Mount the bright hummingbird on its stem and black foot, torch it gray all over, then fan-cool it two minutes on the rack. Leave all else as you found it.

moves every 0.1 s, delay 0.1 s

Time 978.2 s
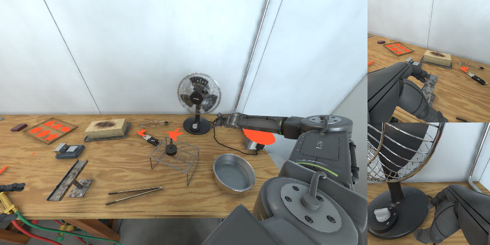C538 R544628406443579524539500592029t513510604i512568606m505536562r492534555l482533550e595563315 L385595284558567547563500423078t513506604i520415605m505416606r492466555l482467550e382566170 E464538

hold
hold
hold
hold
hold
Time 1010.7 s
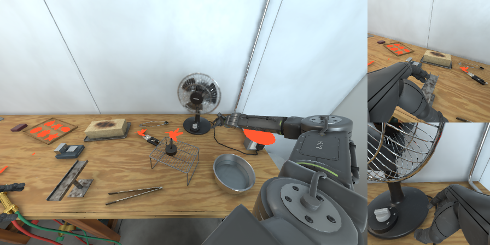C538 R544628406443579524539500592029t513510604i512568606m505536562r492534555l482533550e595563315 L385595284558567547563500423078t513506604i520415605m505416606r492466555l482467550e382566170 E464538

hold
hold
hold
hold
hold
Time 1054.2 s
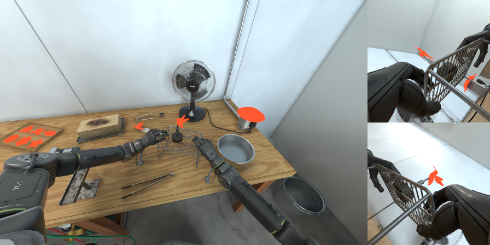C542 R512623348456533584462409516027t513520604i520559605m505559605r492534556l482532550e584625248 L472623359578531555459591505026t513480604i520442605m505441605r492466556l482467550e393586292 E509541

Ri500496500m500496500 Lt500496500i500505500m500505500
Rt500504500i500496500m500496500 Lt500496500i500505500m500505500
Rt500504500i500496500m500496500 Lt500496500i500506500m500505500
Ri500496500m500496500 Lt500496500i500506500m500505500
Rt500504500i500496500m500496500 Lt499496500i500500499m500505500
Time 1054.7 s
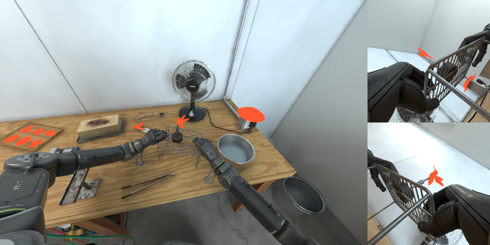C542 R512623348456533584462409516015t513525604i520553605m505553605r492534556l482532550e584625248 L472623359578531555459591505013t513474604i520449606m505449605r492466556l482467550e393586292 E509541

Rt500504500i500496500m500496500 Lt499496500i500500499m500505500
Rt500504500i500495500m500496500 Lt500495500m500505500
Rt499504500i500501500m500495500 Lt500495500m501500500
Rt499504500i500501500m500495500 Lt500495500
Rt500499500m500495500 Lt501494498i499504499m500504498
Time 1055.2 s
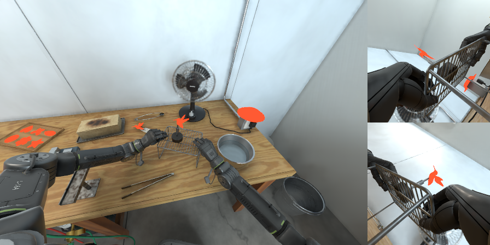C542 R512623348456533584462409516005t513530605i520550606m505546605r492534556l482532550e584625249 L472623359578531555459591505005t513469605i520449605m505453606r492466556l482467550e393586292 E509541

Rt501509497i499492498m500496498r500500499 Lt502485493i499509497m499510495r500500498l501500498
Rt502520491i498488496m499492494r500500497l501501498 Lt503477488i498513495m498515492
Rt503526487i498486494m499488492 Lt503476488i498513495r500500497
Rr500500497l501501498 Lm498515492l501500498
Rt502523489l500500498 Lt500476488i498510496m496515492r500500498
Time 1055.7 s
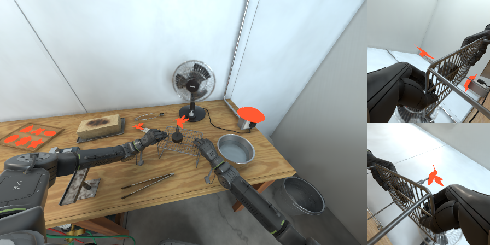C542 R512623348456532584463409516002t515533604i521548605m507546605r492534553l482533548e584625248 L472622359578531555460591505001t514467604i520452605m507453605r492466553l483467548e393586292 E509541

Ri497488495r500500498l500500498 Lr500500498l500500498
Rr500500498l500500498 Lm500513493r500500498l500500498
R499500498499500499500
Rr500500498l500501498 Lr500500498l500500498
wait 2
Rr500501498l500501499 Lt500476488r500499498l500499499
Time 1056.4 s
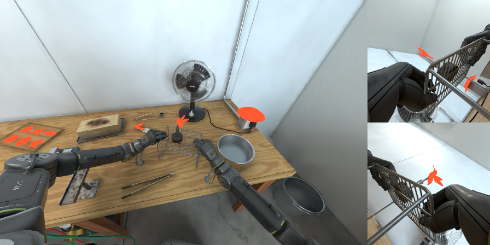C542 R512622348456532584463409516002t515532604i521548605m507546605r492534549l482534544e584625248 L472623359578531555460591506001t514466604i519451605m505454605r492466549l482467544e393586292 E509541

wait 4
Rm497487492r500501499 Lr499499499l500499499
hold
R500500499
Rt501524488m501490494r500501500
hold
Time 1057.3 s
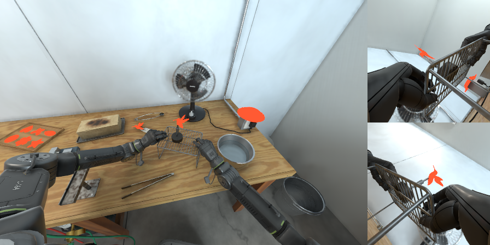C542 R512623348456532584463409516001t514532604i521548605m503544604r492535547l482535543e584625248 L472623359578531555460591506001t514466604i519451605m505454605r491465547l482465542e393586292 E509541

Lt499476488r500499500
hold
R500499499 L501498499
R500498499 L501497499
R500496499 L501495499
R500494499 L501493499
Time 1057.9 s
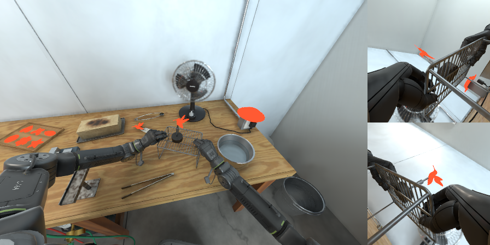C542 R512622348456532584463409516002t515532604i521548605m508546604r492536547l482535543e584625248 L472622359578531555460591505001t514467604i519452605m504455605r491464547l482465542e393586291 E509541

R500492499 L501492499
R500492499 L500491498
R500492498 L500492498
R500493498 L500492498t498476488i499509497m500511494
hold
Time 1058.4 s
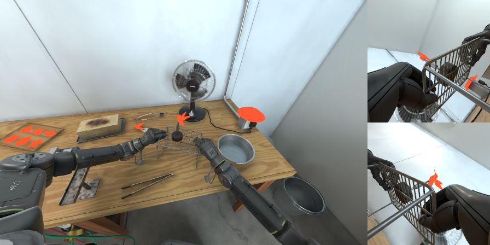C542 R512620348456533584462409516001t515532604i521547605m507544604r492536547l482535543e584625248 L472620359578531555460591505000t514467604i519452605m505456605r491464547l482465542e392585291 E509541

L501495498
R501498499
hold
Lt496475487i499507497m497510495
L501498499
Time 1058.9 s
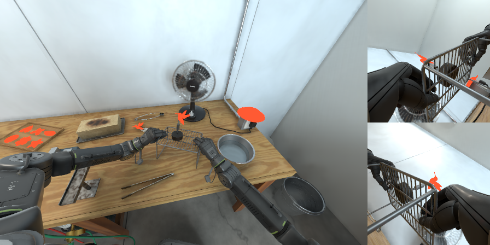C542 R512620348457533584462409516001t515532604i521547605m507544603r492536547l482535543e584625248 L472619359578531555460591505001t514468604i520452605m507456605r491464547l482465542e391584290 E509541

hold
R500498498502500499500 L500498499502500500500
R500498498505500499500 L500498498505500499500i498509496m502508495
R500498498507500498500t499525488i497489496m497491496 L500498498507500499500
R500499498508500498500 L501499498508500498500
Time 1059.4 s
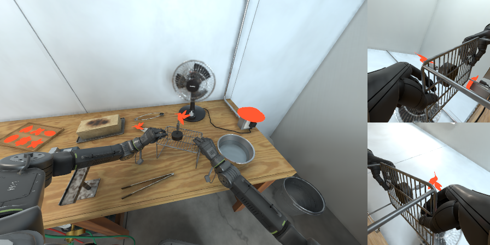C542 R512619348457531585462409514001t515532604i521547605m507543603r492536547l482535543e584625248 L472619359578530555460591507000t514467604i520452605m503458604r491464547l482465542e391584291 E509541

R501499498508500497500 L501499498508500498500
R501499498508500498500m500494497 L501499498508500498500
R501499498508500497500 L501498498508500498500t495475488
R500499498507500498500 L501498498508500498500
R500499499505500498500 L501498498
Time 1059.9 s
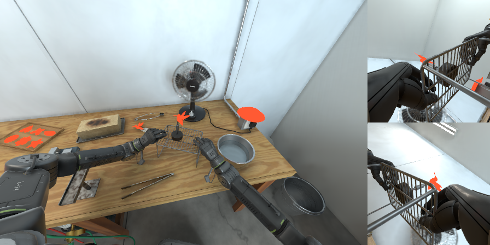C542 R512619348458523588459409504000t515532604i520548605m504542603r492536547l482535543e584624249 L472619359578522558463591517000t513467604i519452604m503458604r491464547l482465542e393587291 E509541

hold
Rt498525487m500495497
hold
R500498498
hold
R500497498 Lt495475487m501508496
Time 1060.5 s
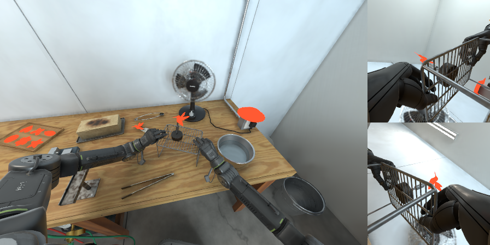C542 R512619348458521588458409501000t515532604i520548605m504542603r492536547l482535543e584624249 L472619359579518559464591520000t513467604i519452604m503458604r491464547l482465542e394588291 E509541

R501493499 L501493498
R501486499 L501486498
R501477499t497525488i497488495m500495498 L501476498
R500469499 L501468499e491483499
R500463498 L501462498
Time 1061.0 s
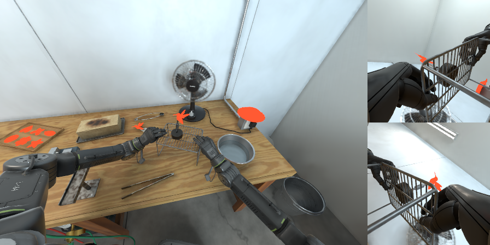C542 R512615348458521588458409502000t514532604i520548605m504542604r492536547l482535543e585624249 L472615359579518559464591520000t513467604i519452604m505457605r491464547l482465542e393586291 E509541

R500459498501500500500 L500460498t494475486i499508497m500507495
R500458498 L500459498
R500458498 L500459498
R501459498 L500459499
R501459498 L501459498
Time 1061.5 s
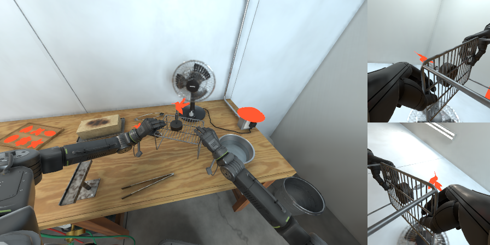C542 R512601348458520588458409501001t514532604i519548605m504543604r492536547l482535543e585623250 L472601359579519559464591520001t513467604i520452604m506456604r491464547l482465542e388579289 E509541

R501459498 L501459498
R501460498 L501460498
R501465498 L500465498
R501472498t497525487 L500471498
R501481498 L500481498
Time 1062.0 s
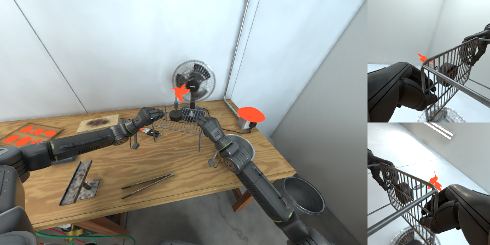C542 R512585348458520588458409501001t514532604i519548605m504543604r492536547l482535543e584622254 L472585359579518559464591520001t513467604i520451605m506456604r491464547l482465542e384573286 E509541

hold
Rt496524488i498487494
hold
hold
hold
B497502502
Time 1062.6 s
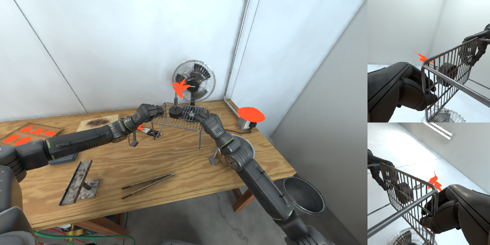C542 R512583348458520588458409501001t513532604i519548605m504543604r492536547l482535543e583622255 L472583359579518559464591520001t513467604i520451605m506455604r491464547l482465542e384572286 E509541

B487506508
B474512516
L497496494 B461518524
B451522530
L497497496 B444524534
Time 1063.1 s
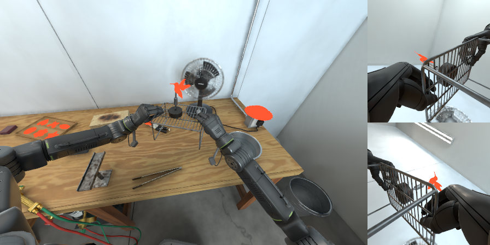C542 R511583347458520588459409501001t513532604i519548605m504543604r492536547l482535543e584622255 L471583358579519559464591520001t513467604i520451605m506455604r491464547l482465542e385572288 E509541

B443525535
B447524533
B454521529
R503500501 B464516523
B477510515
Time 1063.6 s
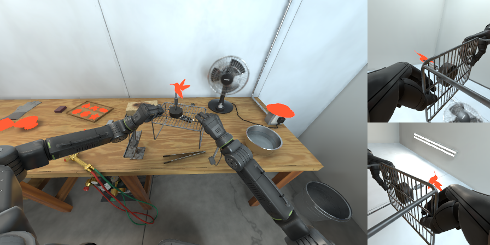C542 R512583348458520589458409501001t513532604i519548605m504543604r492536547l482535543e586622257 L472583359579518559464591520001t513467604i520451605m506455604r491464547l482465542e386572290 E509541

B490505506
Rt495524488m500495498 B499505502
B501510503
B501518507
B500527510
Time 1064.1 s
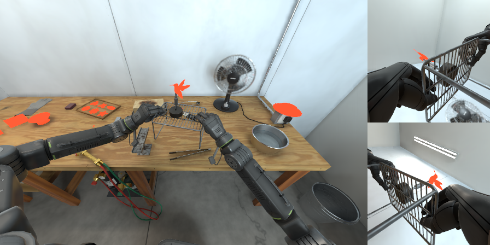C542 R511584348458520588459409501001t513532604i519548605m504543605r492536547l482535543e581622254 L472583359579519559463591520001t513467604i520451605m506455604r491464547l482465542e382572285 E508541

B499534512
B499541514
B499546516
B500552518
B499557520
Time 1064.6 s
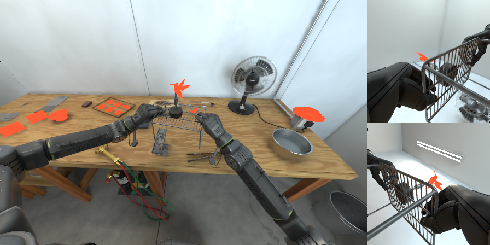C542 R512583348458520588459409501001t513532604i519548605m504543605r492536547l482535543e582622255 L472583359579518559464591520001t513467604i520451605m506455604r491464547l482465542e383572286 E509541

B499561521
B498564523
Li499507498m498508497 B499567524
B499569524
B499570524
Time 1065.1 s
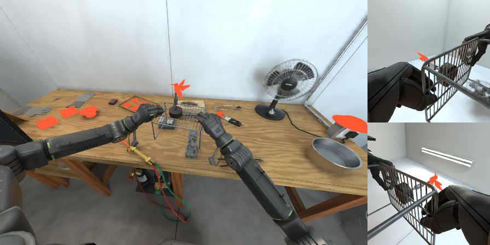C542 R512583348458520588459409501001t513532604i519548605m504543605r492536547l482535543e587622254 L472583359579518559464591520001t512467604i520451605m505455605r491464547l482465542e387572286 E509541

B498570525
Li499509497m500509496 B498569525
B498567524
B499565523
B499561521
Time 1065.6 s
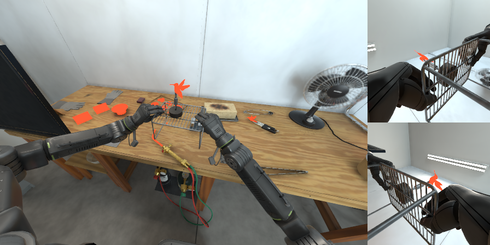C542 R512583348458520588458409501001t513532604i519548605m504543605r492536547l482535543e587622254 L472583359579518559464591520001t512467604i520451605m505456605r491464547l482465542e388572286 E509541

B499557520
B499552518
B500547517
B500541514
B500534512
